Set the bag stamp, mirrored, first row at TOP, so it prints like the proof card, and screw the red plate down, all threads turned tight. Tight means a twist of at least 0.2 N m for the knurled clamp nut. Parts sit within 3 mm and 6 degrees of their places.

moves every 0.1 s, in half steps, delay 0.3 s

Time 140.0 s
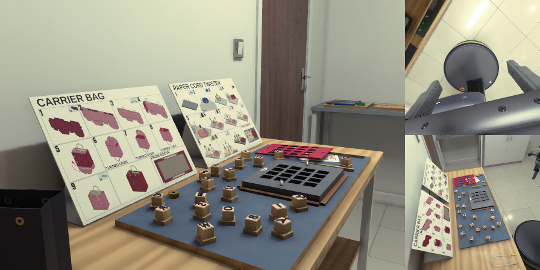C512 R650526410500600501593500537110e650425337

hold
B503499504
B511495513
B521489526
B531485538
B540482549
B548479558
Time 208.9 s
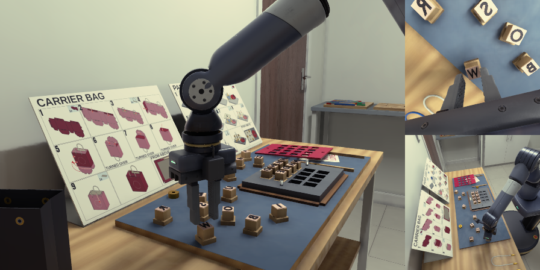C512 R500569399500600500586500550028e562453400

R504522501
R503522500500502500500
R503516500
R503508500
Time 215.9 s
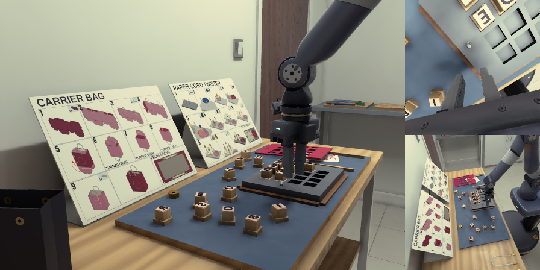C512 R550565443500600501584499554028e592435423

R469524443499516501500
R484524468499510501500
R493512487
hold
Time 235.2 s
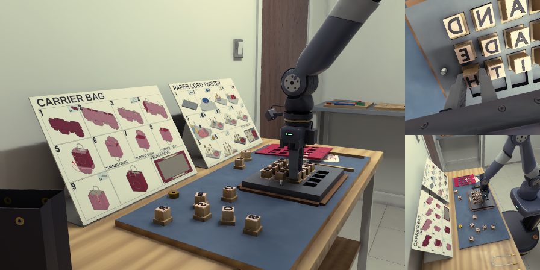C512 R557571462499600500555500583022e591439434

hold
hold
R501498501500500500510
R501498501500500500506
hold
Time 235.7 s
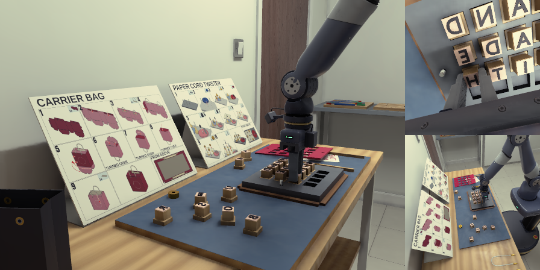C512 R557572462499600500555500583022e590440435

R501500499
R501498499
R501486499
R500470500
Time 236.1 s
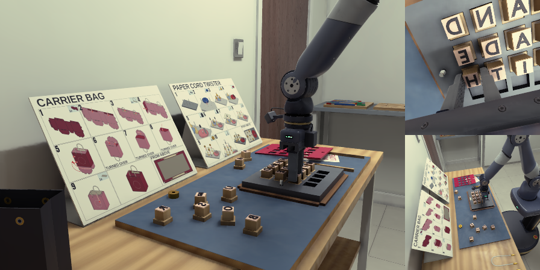C512 R557572463499600500555500583028e590440435

R500464500
R501468501
R497480514500494500500
R491492533500486500500
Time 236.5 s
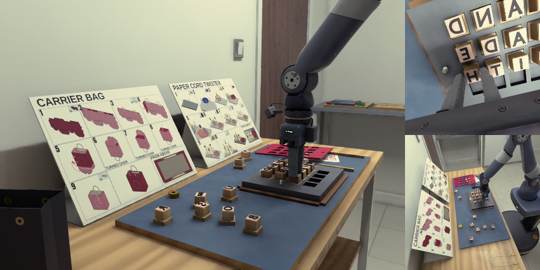C512 R557568462499600500555500583028e592439433

R481498565500474500500
R472500592500464500500
R467500610500456500500
R465500614500454500500
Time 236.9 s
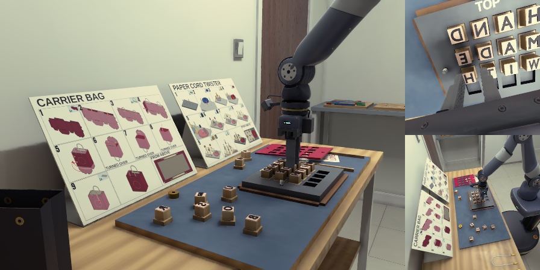C512 R556564468499600500549500587028e594438432

R464500615500454500500
R464500615500452500500
R465500614501452501500
R464498615501454501500
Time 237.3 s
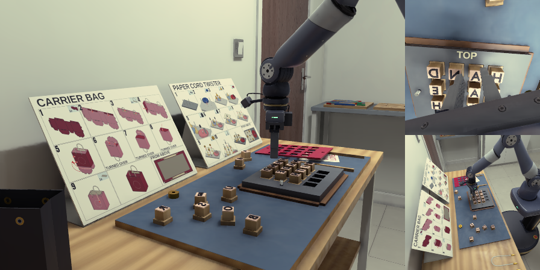C512 R548565492500600500517500598028e589446445

R464502612501454501500
R468508605501456501500
R477518578501468501500
R484524551503480500500
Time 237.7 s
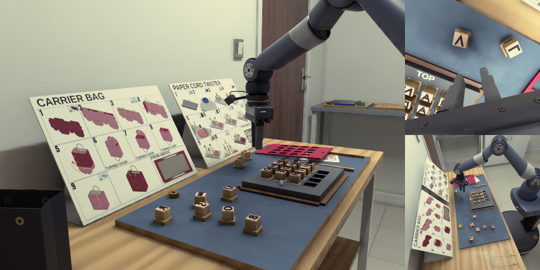C512 R540565517500600499482501598028e584460458

R491516524503490500500
R497504506
hold
hold
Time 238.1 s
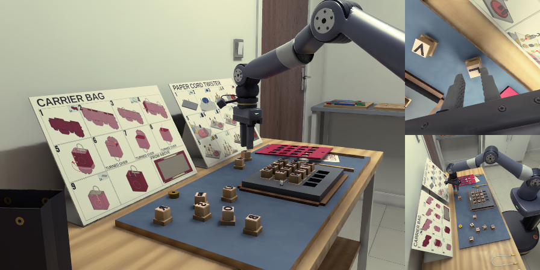C512 R535569533501600500461501592028e580477469

hold
hold
R500508500500500500506
R499518499
R499522499
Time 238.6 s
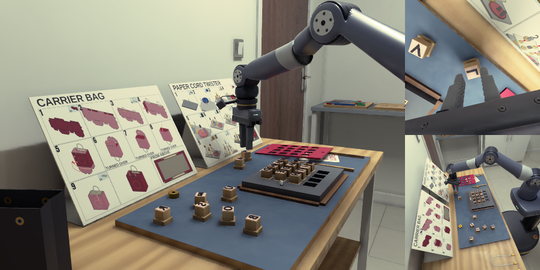C512 R535570533500600500461500592028e580478469

R501520499
R501514499
R501508499
hold
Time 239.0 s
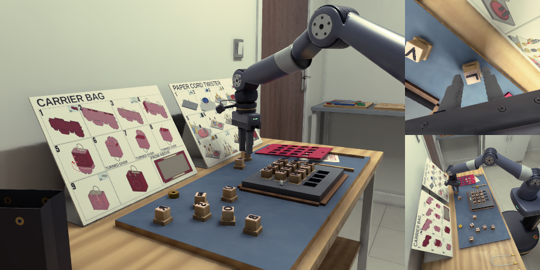C512 R534574533500600500460500592034e579480470

hold
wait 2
R501498499500502500466
hold
hold
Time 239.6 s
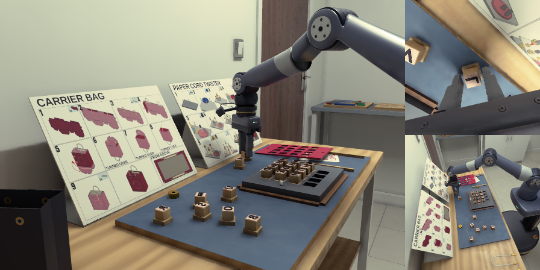C512 R534575533500600500461500592034e579481470

hold
R503496497501502501500
R511484488501514501500
R522466477500532500500
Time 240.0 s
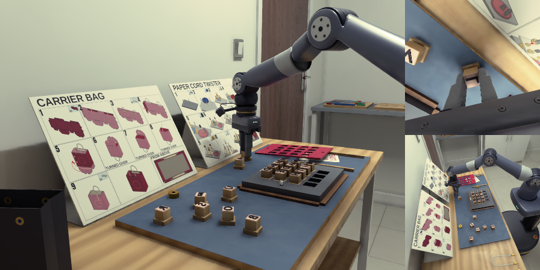C512 R534575533500600500461500592022e579481470

R539444457500558500500
R553430440500582500500
R561444431499594499500
R565466427499602499500
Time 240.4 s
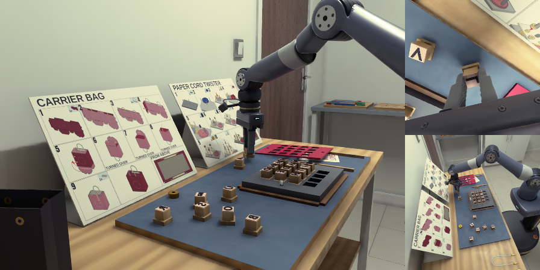C512 R538571529500600500479500598022e581476468

R567486428499602499500
R568496427499604499500
R565500427500604500500
R565498427500602500500
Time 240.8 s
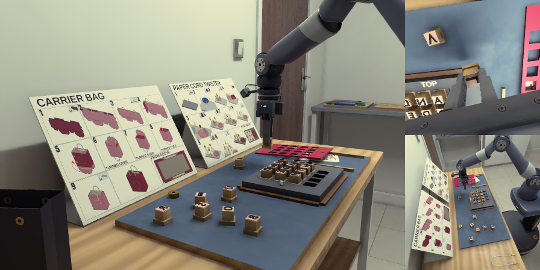C512 R551560514500600501549499587022e590456458

R565498427499602499500
R565498427499602499500
R564500431500600500500
R558500437500592500500
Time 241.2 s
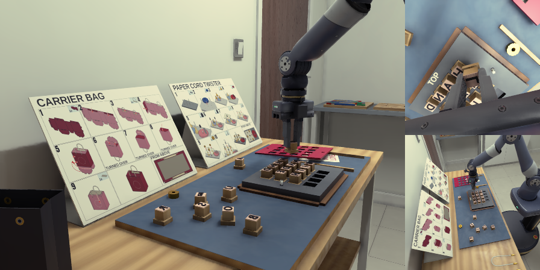C512 R565560498500600501596500527022e598444448

R544510451499570499500
R528520468499544499500
R512530487500522500500
R503532497
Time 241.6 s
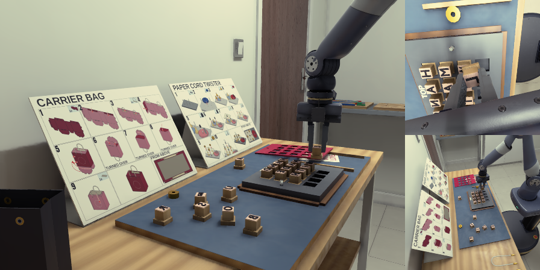C512 R579561484500600500590501457022e605436439

R500520500
hold
hold
R501500499
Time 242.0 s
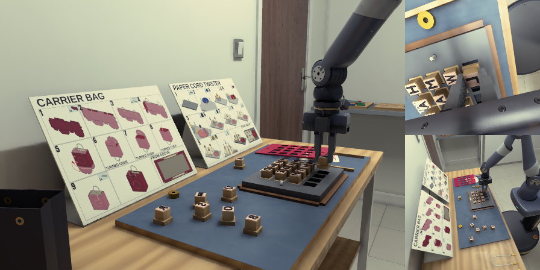C512 R581566481500600500583500444022e605437441

R501504499501500499500
R500508500503500500500
R500510500
R501510499
R500510500
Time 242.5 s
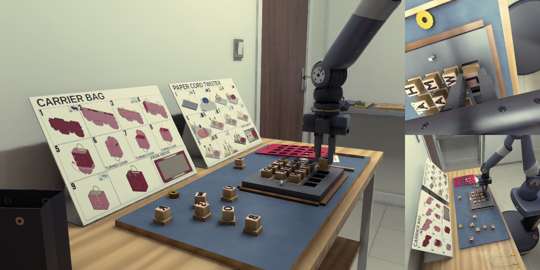C512 R581568481500600501583500445022e604438441

R500510500
R501510501
R501512499
hold
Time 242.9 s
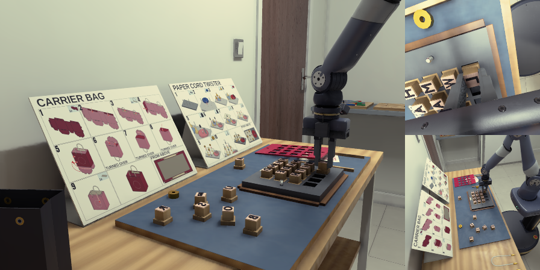C512 R581570481500600501583501445022e603439443

hold
hold
R500498500500500500510
R500498500500500500506
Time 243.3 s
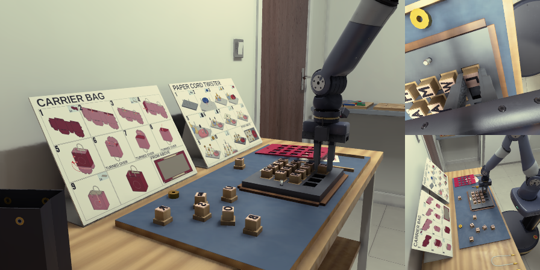C512 R581572481500600501583501445022e602440444

hold
hold
R503492500
R503476500
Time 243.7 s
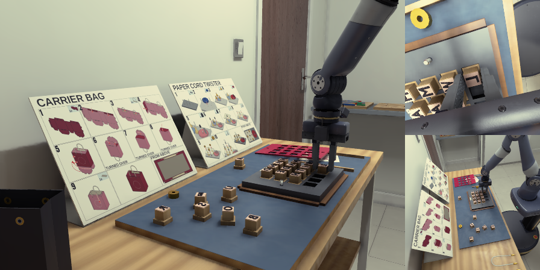C512 R581572481500600502583501445028e602440444

R494466492500498500500
R480466481500496500500
R457476461500492500500
R432488438499486499500
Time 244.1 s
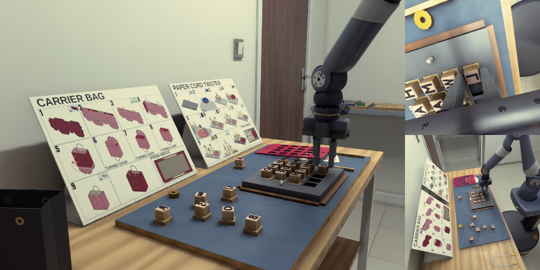C512 R581569481500600502583501445028e604439443

R415498421499482499500
R408500414500482500500
R406500413499482501500
R405500411499480501500
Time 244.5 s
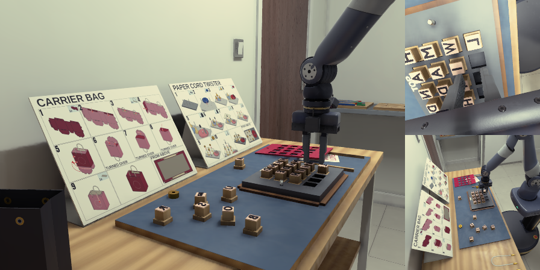C512 R569565470500600501588500452028e601436435

R404500410497480500500
R405500411497480500500
R404500413499480501500
R404500410499482501500
